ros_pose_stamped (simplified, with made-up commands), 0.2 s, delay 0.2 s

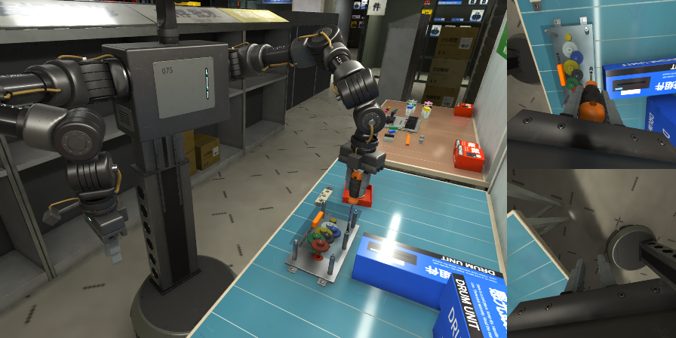R 390 -390 180, 0 0 -100, -100 0 0, 24. L 651 198 229, 0 1 -100, 100 -3 0, 32. Base. Camera 979 -535 661, -64 63 -45, 70 72 2
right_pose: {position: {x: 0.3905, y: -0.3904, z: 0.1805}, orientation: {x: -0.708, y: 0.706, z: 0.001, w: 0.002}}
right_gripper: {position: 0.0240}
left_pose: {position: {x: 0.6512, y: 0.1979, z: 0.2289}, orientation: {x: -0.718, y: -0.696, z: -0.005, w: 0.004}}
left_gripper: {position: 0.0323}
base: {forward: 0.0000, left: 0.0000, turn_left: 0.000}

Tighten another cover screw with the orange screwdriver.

right_pose: {position: {x: 0.3907, y: -0.3901, z: 0.1805}, orientation: {x: -0.708, y: 0.706, z: 0.001, w: 0.002}}
left_pose: {position: {x: 0.6506, y: 0.1985, z: 0.2325}, orientation: {x: -0.519, y: -0.855, z: 0.000, w: 0.007}}
left_gripper: {position: 0.0013}
